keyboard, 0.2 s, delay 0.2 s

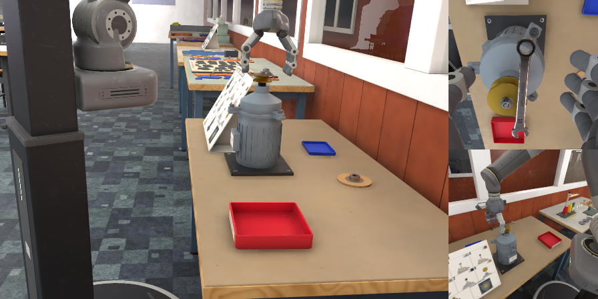R 147 167 1401, 0 100 0, 100 0 5, 113, tips 0 -73 176, 30 64 178, 0 64 178, -30 64 178. Base. Camera 488, 1 31 95, 100 -4 0

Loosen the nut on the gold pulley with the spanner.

> w1 x30 thumb 0 5 0 index 0 -7 0 middle 0 -7 0 ring 0 -7 0
